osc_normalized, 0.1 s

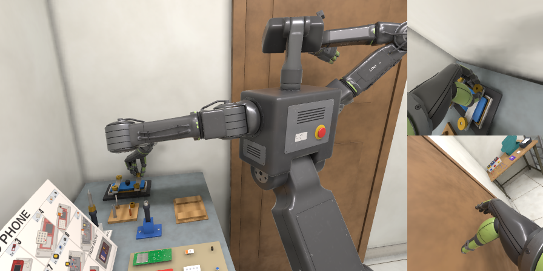R 217 -384 585, 82 -55 -15, -57 -80 -20, 96, tips 15 -12 123, 21 106 124, 4 106 125, -13 107 122, -28 104 102. L 509 404 63, -1 1 -100, -84 -55 1, 18, tips 16 -31 124, 24 -64 125, 6 -64 125, -11 -42 56, -22 -42 51. Base. Camera -529 609 578, 84 -45 -32, -48 -88 -2

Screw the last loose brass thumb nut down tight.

[-0.002, 0.002, 0.001, 0.000, 0.000, 0.000, -1.00, 0.000, 0.000, 0.000, 0.000, 0.000, 0.000, 0.000, 0.000, 0.000, 0.000, 0.000, 0.000, 0.000, 0.000, 0.000, -0.001, -0.005, -0.001, -0.002, -0.005, -0.230, 0.94, 0.000, 0.000, 0.000, 0.000, 0.000, 0.000, 0.000, 0.000, 0.000, 0.000, 0.000, 0.000, 0.000, 0.000, 0.000, 0.000, 0.000, 0.000]
